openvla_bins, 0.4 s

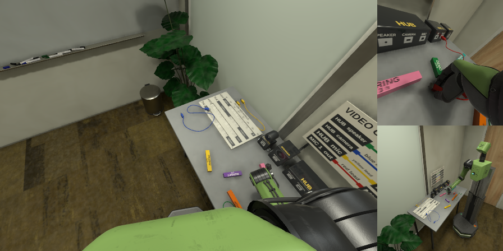R 376 363 764, 2 51 86, 70 60 -38, 12, tips 15 33 124, 24 60 125, 6 60 125, -10 40 64. Base. Head -9 57. Camera 845, 0 -54 -84

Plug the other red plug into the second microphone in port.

128 128 128 128 128 128 0 129 129 128 128 126 128 127 127 128 128 128 126 128 128 128 128 128
